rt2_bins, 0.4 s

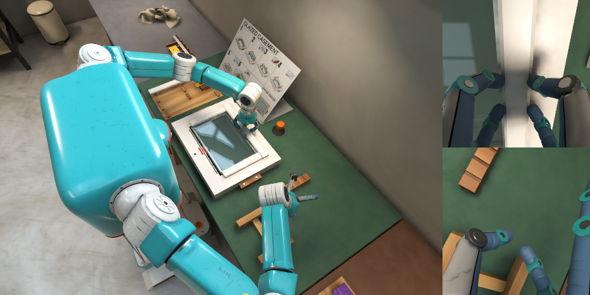R 442 -347 119, 47 -7 -88, -19 -98 -2, 16, tips 0 -14 123, 90 0 114, 0 15 123, -95 0 110. L 496 49 61, 1 3 -100, 66 75 3, 39, tips 0 25 123, 27 0 123, 0 -27 123, -27 0 123. Base. Camera 92 -493 967, 25 47 -85, 89 -46 1

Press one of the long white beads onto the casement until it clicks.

0 128 128 128 128 128 128 224 128 128 128 128 128 128 128 128 128 128 128 128 127 130 116 125 128 128 207 128 128 128 128 128 128 128 128 128 128 128 128 128 128 128
